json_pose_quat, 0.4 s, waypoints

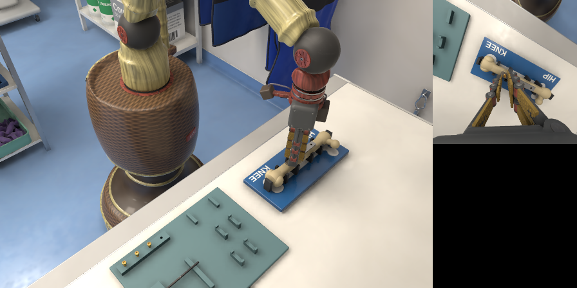R 627 -215 79, 1 0 -100, -21 98 0, 14. Base. Camera 757 -825 730, -34 61 -72, 88 48 0
{"arm": {"position": [0.627, -0.215, 0.079], "rotation": [0.003, -0.107, 0.994, -0.002], "gripper": 0.014}, "base": [0.000, 0.000, 0.000]}

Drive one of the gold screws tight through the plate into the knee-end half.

{"arm": {"position": [0.623, -0.210, 0.079], "rotation": [0.003, -0.559, 0.829, -0.002]}}
